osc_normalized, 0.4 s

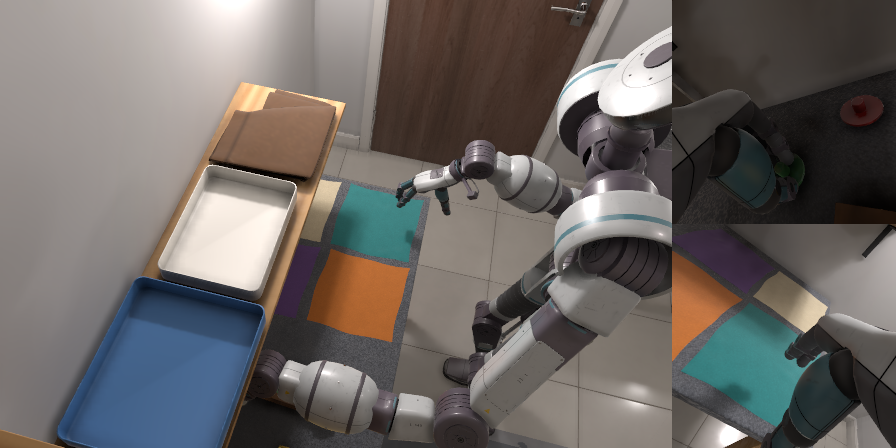R 355 -218 112, 0 0 -100, 100 0 0, 119, tips 21 -14 152, 30 130 154, 6 130 155. L 779 496 31, 13 6 -99, -88 -46 -14, 16, tips 21 -40 152, 30 -75 154, 6 -77 154. Base. Camera 420 898 1522, 10 -57 -82, -97 -23 4

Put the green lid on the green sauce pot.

[0.000, 0.000, 0.000, 0.000, 0.000, 0.000, -1.00, 0.000, 0.000, 0.000, 0.000, 0.000, 0.000, 0.000, 0.000, 0.000, -0.003, 0.005, 0.009, 0.000, 0.000, 0.000, 0.91, 0.000, 0.000, 0.000, 0.000, 0.000, 0.000, 0.000, 0.000, 0.000, 0.000, 0.000, 0.000]
